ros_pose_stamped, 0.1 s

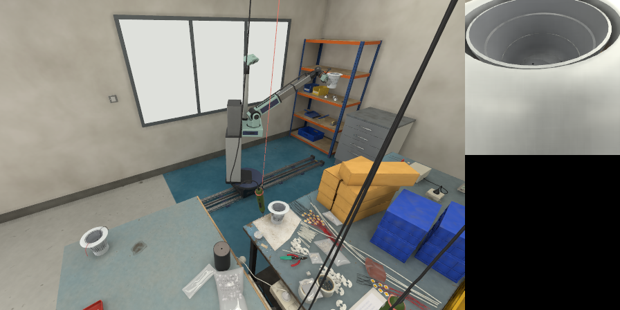R 826 -9 699, 49 -77 -41, -84 -54 0, 84. Base. Camera -91 -2181 1174, -4 85 -53, 100 4 0
pose: {position: {x: 0.8258, y: -0.0091, z: 0.6993}, orientation: {x: 0.738, y: -0.400, z: 0.476, w: 0.261}}
gripper: {position: 0.0835}
base: {forward: 0.0000, left: 0.0000, turn_left: 0.000}

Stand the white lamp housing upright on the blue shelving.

pose: {position: {x: 0.8250, y: -0.0080, z: 0.7006}, orientation: {x: 0.738, y: -0.400, z: 0.477, w: 0.261}}
gripper: {position: 0.0640}
base: {forward: 0.0397, left: 0.0250, turn_left: 0.051}
